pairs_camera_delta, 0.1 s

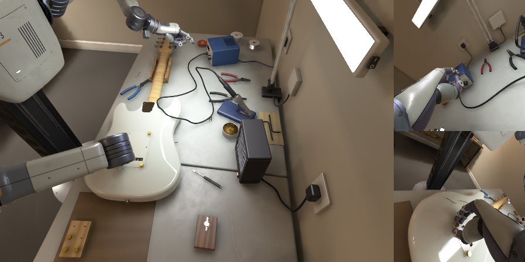R -254 101 723, 1 61 79, -55 -66 51, 17, tips 15 31 124, 24 63 125, 6 63 125, -10 40 66, -21 39 59. L -77 -389 1031, 37 49 79, -90 40 16, 0, tips 33 -78 94, 29 -110 121, 5 -40 64, -10 -37 59, -22 -37 54. Base. Camera 716, 0 -61 -79

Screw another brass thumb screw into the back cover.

R: position x=+0 y=+0 z=+0 rotation rx=-0.4 ry=-19.5 rz=-25.3 thumb thumb_x=+0 thumb_y=+0 thumb_z=+0 index index_x=+0 index_y=+0 index_z=+0 middle middle_x=+0 middle_y=+0 middle_z=+0 ring ring_x=+0 ring_y=+0 ring_z=+0 little little_x=+0 little_y=+0 little_z=+0 | L: position x=+0 y=+0 z=+0 rotation rx=+0.0 ry=+0.1 rz=+0.0 thumb thumb_x=+0 thumb_y=+0 thumb_z=+0 index index_x=+0 index_y=+0 index_z=+0 middle middle_x=+0 middle_y=+0 middle_z=+0 ring ring_x=+0 ring_y=+0 ring_z=+0 little little_x=+0 little_y=+0 little_z=+0 | base forward=+0 left=+0 turn_left=+0.0
